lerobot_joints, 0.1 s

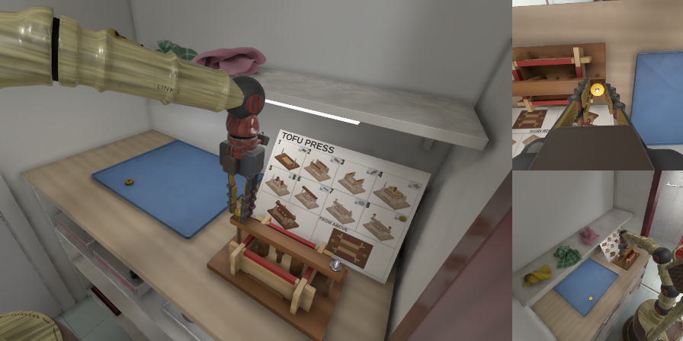R joints 15 8 20 79 0 73 155, 592 -148 148, -1 0 -100, -17 98 0, 28. Torso joints 17. Base. Camera 263 -484 554, 64 56 -52, 69 -72 6
{"j1.pos": 14.7, "j2.pos": 7.7, "j3.pos": 20.0, "j4.pos": 79.1, "j5.pos": -0.3, "j6.pos": 73.3, "j7.pos": 155.3, "grip.pos": 21, "t1.pos": 16.9, "forward.pos": 0.0, "left.pos": 0.0, "turn_left.pos": 0.0}

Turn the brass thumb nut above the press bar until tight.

{"j1.pos": 14.7, "j2.pos": 7.5, "j3.pos": 20.0, "j4.pos": 79.3, "j5.pos": -0.4, "j6.pos": 72.9, "j7.pos": 165.5, "grip.pos": 17, "t1.pos": 16.9, "forward.pos": 0.2, "left.pos": -0.1, "turn_left.pos": 0.0}
